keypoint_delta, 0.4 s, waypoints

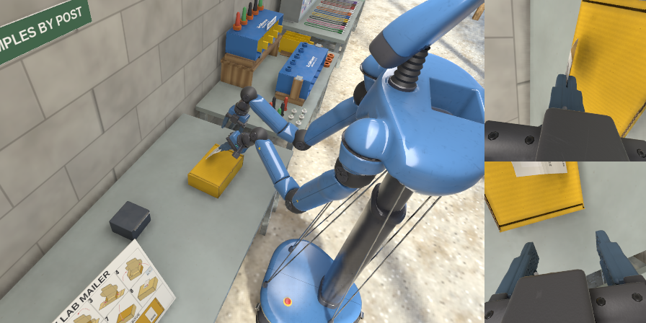R 41 1022 1251, -29 96 2, -84 -26 47, 75. L 5 1030 1129, -66 67 34, 59 74 -31, 0. Base. Camera 1207, 7 70 71, 100 -9 0

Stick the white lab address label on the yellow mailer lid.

R500500500 L510530495497496502503502499 B500500500
